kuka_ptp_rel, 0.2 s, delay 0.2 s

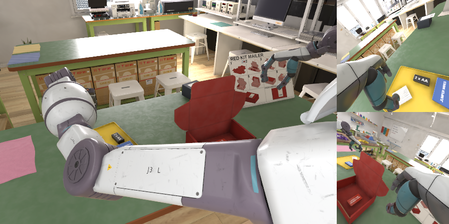R joints 35 44 8 129 58 -83 16, 614 -313 288, 12 22 -97, 95 25 18, 45, tips 21 25 153, 30 91 155, 5 91 155. L joints 81 31 -32 51 63 -66 -31, 957 376 133, -2 -2 -100, -86 51 1, 40, tips 22 -17 145, 22 -100 147, 8 -55 93. Torso joints 467. Base. Camera 54 486 685, 75 -41 -53, -48 -88 -1

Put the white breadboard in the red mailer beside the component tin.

R: PTP_REL {A1 0.04, A2 -0.02, A3 -0.06, A4 -0.18, A5 0.01, A6 0.06, A7 -0.10}
R: GRIP(45.3)
L: PTP_REL {A1 0.16, A2 -0.19, A3 -0.05, A4 -0.46, A5 -0.03, A6 0.09, A7 -0.20}
L: GRIP(40.8)
